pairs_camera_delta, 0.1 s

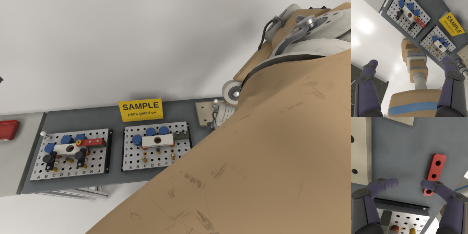R 171 105 735, 1 50 87, 30 82 -48, 40, tips 0 -28 130, 0 28 130. L -344 -15 233, 0 50 87, 66 -65 38, 126, tips 0 75 146, 0 -74 147. Base. Head -49 60. Camera 722, 0 -50 -87

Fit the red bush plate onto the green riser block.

R: position x=+9 y=+24 z=-23 rotation rx=+0.4 ry=+1.3 rz=+2.2 grip=+1 thumb thumb_x=+0 thumb_y=+0 thumb_z=+0 index index_x=+0 index_y=+0 index_z=+0 | L: position x=+0 y=+0 z=+0 rotation rx=+0.1 ry=+0.0 rz=+0.0 | base forward=+0 left=+0 turn_left=+0.0
